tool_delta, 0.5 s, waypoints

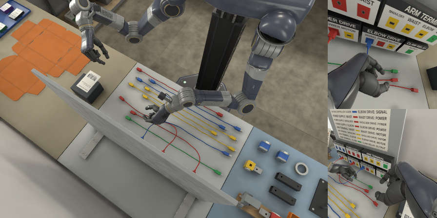R -286 784 567, 53 79 -32, -32 -17 -93, 12, tips 15 28 125, 15 66 126, 6 44 74, -10 40 66, -22 39 60. L -112 957 378, -67 58 46, 31 -34 89, 11, tips 15 -28 124, 16 -66 125, 6 -44 74, -10 -41 66, -22 -39 59. Base. Camera 1056, -2 92 38, 100 3 0

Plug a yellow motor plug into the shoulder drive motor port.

R500499500500500500499t500499499i500500500m500500499r500500500l500500500 L478578543505468546499t500500500i499501500m501501499r500500500l500500500 B500500500
